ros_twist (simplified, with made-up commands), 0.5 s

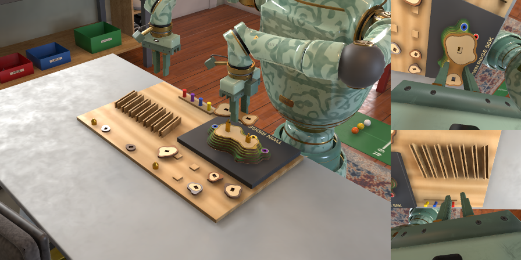R 460 -262 143, 0 0 -100, 34 -94 0, 22. L 433 64 140, -8 1 -100, -98 -16 8, 32. Base. Camera 1154 757 755, -53 -64 -56, -78 62 3

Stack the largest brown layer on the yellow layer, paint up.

right_twist: {linear: {x: 0.000, y: 0.000, z: 0.000}, angular: {x: 0.00, y: 0.00, z: 0.00}}
right_gripper: {position: 0.022}
left_twist: {linear: {x: 0.000, y: 0.008, z: -0.027}, angular: {x: 0.03, y: -0.02, z: -0.09}}
left_gripper: {position: 0.000}
cmd_vel: {linear: {x: 0.000, y: 0.000}, angular: {z: 0.000}}
